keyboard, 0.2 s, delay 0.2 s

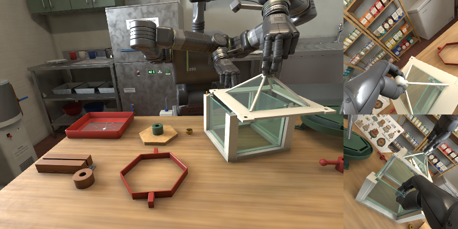R 219 248 749, 4 98 -17, 20 -17 -97, 0, tips 15 42 123, 24 53 125, 6 54 125, -10 43 56, -22 42 51. L 245 115 529, -2 100 -6, 24 7 97, 8, tips 14 -33 124, 23 -58 125, 5 -55 122, -11 -43 56, -22 -42 51. Base. Camera 399, -3 39 92, 100 7 0

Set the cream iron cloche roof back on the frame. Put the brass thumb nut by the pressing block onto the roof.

R> f3 w1 L> x8
